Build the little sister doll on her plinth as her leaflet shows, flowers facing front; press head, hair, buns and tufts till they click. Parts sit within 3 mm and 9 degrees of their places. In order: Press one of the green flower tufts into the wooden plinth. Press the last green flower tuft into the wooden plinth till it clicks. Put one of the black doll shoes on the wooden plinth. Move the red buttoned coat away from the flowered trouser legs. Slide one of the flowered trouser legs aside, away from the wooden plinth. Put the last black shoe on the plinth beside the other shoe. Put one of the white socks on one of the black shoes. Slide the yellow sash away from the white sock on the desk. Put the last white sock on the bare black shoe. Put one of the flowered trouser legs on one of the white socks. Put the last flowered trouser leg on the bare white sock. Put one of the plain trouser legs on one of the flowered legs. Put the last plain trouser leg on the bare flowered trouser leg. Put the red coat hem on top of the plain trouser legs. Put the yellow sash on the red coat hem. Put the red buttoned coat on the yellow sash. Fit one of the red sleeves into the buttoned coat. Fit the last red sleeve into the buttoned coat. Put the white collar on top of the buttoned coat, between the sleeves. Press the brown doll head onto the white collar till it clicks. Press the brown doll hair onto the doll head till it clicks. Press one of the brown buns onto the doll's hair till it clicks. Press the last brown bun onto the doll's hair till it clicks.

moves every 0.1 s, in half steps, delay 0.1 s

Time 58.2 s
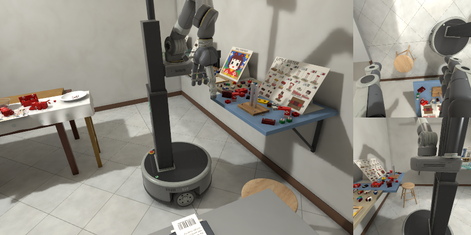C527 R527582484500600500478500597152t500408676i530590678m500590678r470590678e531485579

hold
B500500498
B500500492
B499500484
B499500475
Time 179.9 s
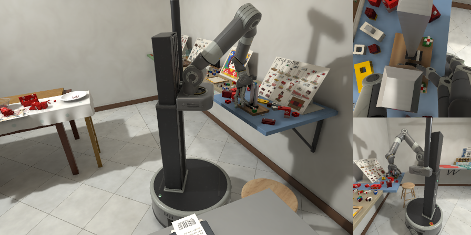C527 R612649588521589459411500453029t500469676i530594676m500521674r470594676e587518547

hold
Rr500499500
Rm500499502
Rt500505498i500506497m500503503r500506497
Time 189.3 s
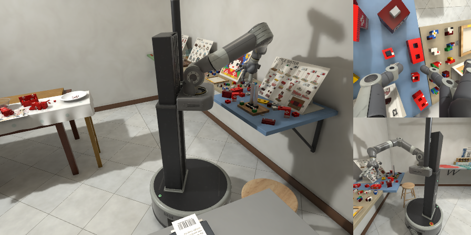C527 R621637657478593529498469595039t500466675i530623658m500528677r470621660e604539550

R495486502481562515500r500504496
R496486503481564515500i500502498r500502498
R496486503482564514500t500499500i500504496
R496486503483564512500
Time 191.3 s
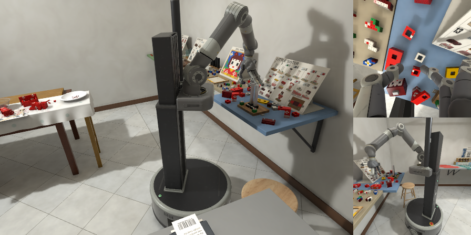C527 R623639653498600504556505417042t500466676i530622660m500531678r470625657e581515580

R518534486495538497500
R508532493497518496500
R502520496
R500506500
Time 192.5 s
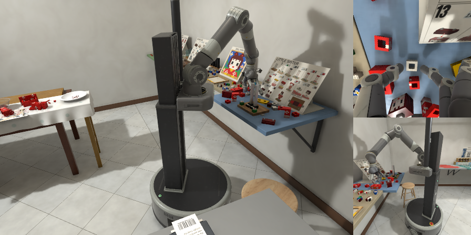C527 R627653650500600500528500404042t500466676i530622660m500531678r470625657e584520587

R501512498500500500500
R500510500
hold
hold
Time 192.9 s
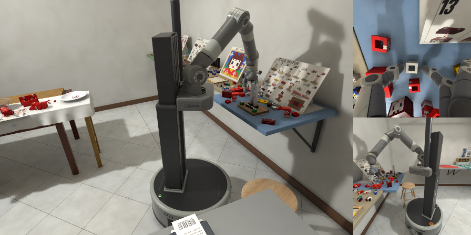C527 R627655649500600500528500404042t500466676i530622660m500531678r470625657e585522588

R500502500t500504500i500503497m500496500
R500500500t500511500m500489500
Rt500502500m500499500
Rt500504499i500502498m500495499r500497502
Rt500506498i500497502m500491497r500493506
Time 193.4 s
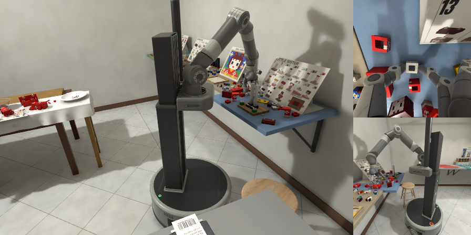C527 R627655650500600500528500404030t500472676i530621660m500525678r470625657e585522588

Ri500493505r500493506
Ri500493506r500492506
Ri500496503r500492506
Ri500498501r500492506
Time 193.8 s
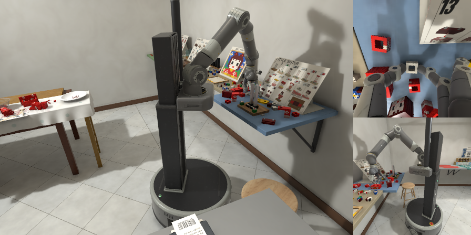C527 R627655649500600500528500404027t500473675i530611668m500523677r470617663e585522588

Rr500492505
Ri500497502r500492505
Ri500495503r500492505
Ri500495503r500492505
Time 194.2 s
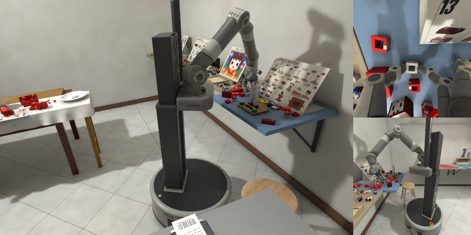C527 R627655649500600500528500404027t500473675i530609670m500523677r470607670e585522588

hold
R500498500i500497502
R500496500
R500492500
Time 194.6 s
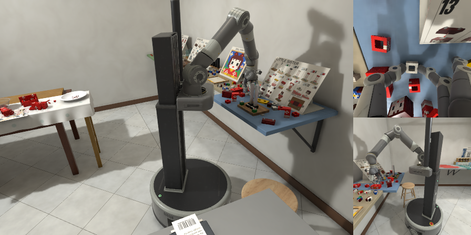C527 R627655649500600500528500404027t500473675i530604673m500523677r470599675e585522588

R500488500i500500499
R498484499
R499478497i500499500
R500470496i500495502m500494499e494488486
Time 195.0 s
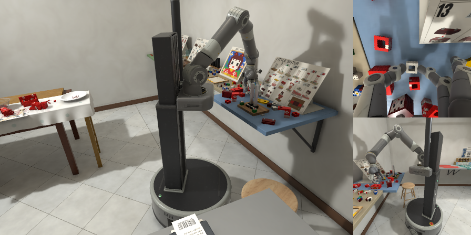C527 R627653650500600500528500404027t500473675i530602673m500523677r470599675e584520587

R501460494500504500500
R499452479500512500500i500495502
R497446465500520500500t500505499i500496502m500493498
R496440454499528502500
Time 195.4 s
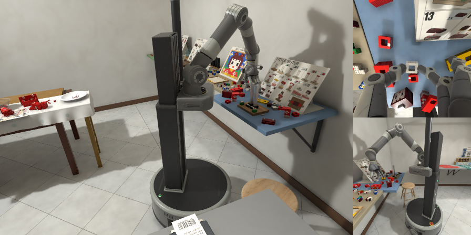C527 R627644647500600500524500403027t500473675i530597675m500524678r470599675e580516583

R496434449499532502500
R497432447500532500500
R496432445500532500500
R496434445499534502500
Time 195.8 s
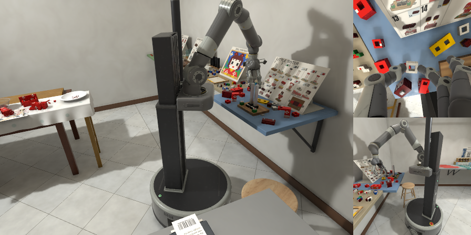C527 R626630637501600501502501400027t500473675i530594677m500524678r470599675e570506576

R495436442499536502500
R494440439499536502500
R493442437499536502500
R493448432499536502500
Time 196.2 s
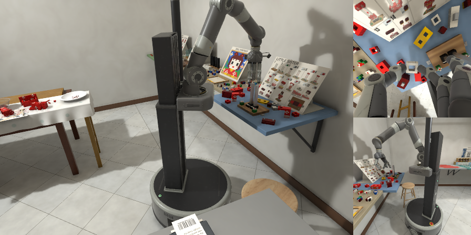C527 R625616624500600501475501403027t500473675i530594677m500524678r470599675e557499570

R491458428499536502500
R487472422497536501500
R484484419497536501500
R483490416499532502500
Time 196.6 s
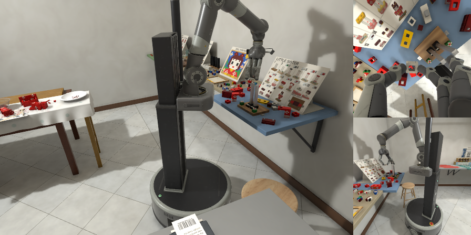C527 R623607608501600501449501414027t500473675i530594677m500524678r470599675e544494565

R483490416499526502500
R486484415499516502500
R489482419499508502500
R491496433
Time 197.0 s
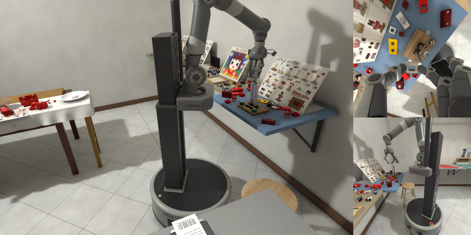C527 R619604589500600501433501426027t500473675i530594677m500524678r470599675e534492562

R494516453
R499526475
R499524493
R500514500
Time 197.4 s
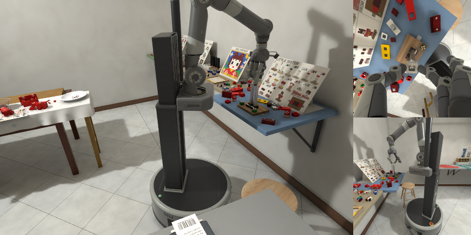C527 R618606578500600501432500427027t500473675i530594677m500524678r470599675e532492561

hold
hold
hold
R500506500498502499500
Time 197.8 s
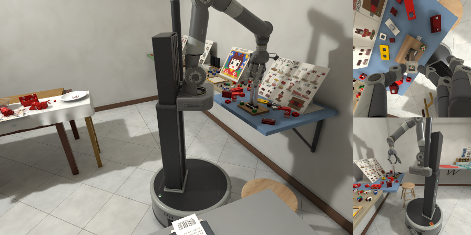C527 R618608578499600500432500427027t500473675i530594677m500524678r470599675e533492561

R500514500
R500516500
R500514500
R500512500
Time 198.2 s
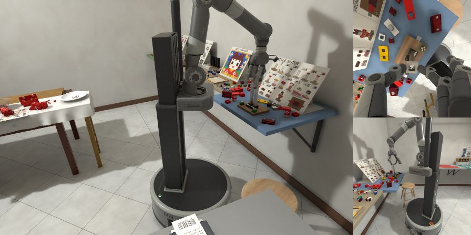C527 R618611578500600500431499427027t500473675i530594677m500524678r470599675e534492561

R500512500500502500500
R500510500500510500500
R500510500500518500500
R500508500500526500500
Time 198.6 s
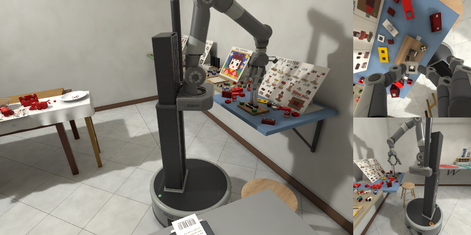C527 R618613578500600500428500431027t500474675i530594677m500524677r470599675e535492561

R500502500500532500500
R498500499500530500500
R500500500500526500500
R500500500500520500500
